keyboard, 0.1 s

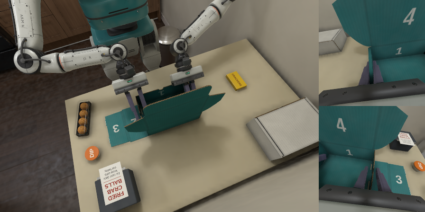R -106 623 264, 24 70 -67, -94 0 -34, 30. L 119 644 302, 27 58 -77, -94 0 -33, 9. Camera 1471, -5 90 44, 100 5 0

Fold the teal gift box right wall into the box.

R> a7 r16 w3 i1 x30 L> x9
